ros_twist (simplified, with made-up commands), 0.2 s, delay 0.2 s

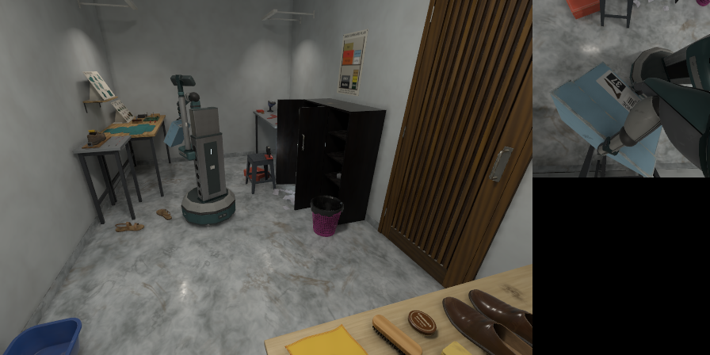R 508 0 908, 68 28 -67, -57 -37 -73, 96, tips 15 -9 123, 22 112 119, 5 111 121. Base. Camera -2148 1004 1460, 70 -59 -41, -64 -76 0

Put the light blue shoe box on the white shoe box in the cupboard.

twist: {linear: {x: 0.000, y: 0.000, z: 0.004}, angular: {x: 0.00, y: 0.00, z: 0.00}}
gripper: {position: 0.091}
thumb: {thumb_x: 0.004, thumb_y: 0.003, thumb_z: 0.005}
index: {index_x: 0.000, index_y: 0.000, index_z: 0.000}
middle: {middle_x: 0.000, middle_y: 0.000, middle_z: 0.000}
cmd_vel: {linear: {x: 0.000, y: 0.000}, angular: {z: 0.00}}
